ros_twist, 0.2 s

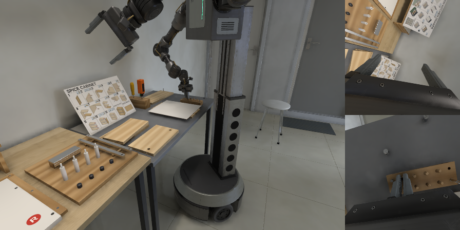R 56 -342 787, -24 -24 -94, -71 71 0, 6. L 625 348 1248, 74 -34 -57, 52 -24 82, 110. Base. Camera 580 1052 1279, -25 -88 -40, -96 28 -3

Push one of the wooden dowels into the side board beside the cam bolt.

right_twist: {linear: {x: -0.010, y: -0.001, z: 0.095}, angular: {x: 0.00, y: 0.00, z: -0.02}}
right_gripper: {position: 0.000}
left_twist: {linear: {x: 0.000, y: 0.000, z: 0.000}, angular: {x: 0.00, y: 0.00, z: 0.00}}
left_gripper: {position: 0.110}
cmd_vel: {linear: {x: 0.000, y: 0.000}, angular: {z: 0.00}}
